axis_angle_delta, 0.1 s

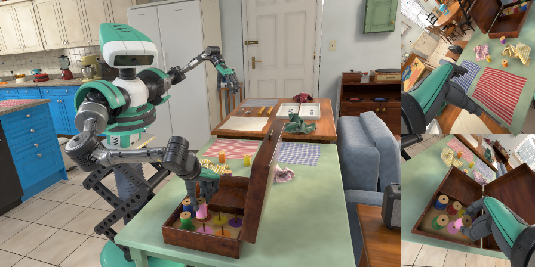R 535 -412 128, 0 1 -100, 18 98 1, 24, tips 16 25 125, 23 65 126, 6 63 125, -10 43 56, -22 42 51. L 399 336 304, 0 0 -100, -82 57 0, 96, tips 15 12 123, 21 -106 124, 4 -106 125, -13 -107 122, -28 -104 102. Base. Camera 815 -1042 564, -37 87 -32, 93 36 -9

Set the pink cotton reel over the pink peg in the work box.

right position: 0.1 -0.1 -1.7; rotation: -0.99 -0.16 0.00 0.5; gripper: 0.9; thumb: 0.2 1.6 -0.4; index: -0.1 -1.2 -0.4; middle: 0.0 -0.4 -0.1; ring: 0.0 -0.1 0.0; little: 0.0 0.0 0.0
left position: 0.0 0.0 0.0
base: 0.0 0.0 0.0
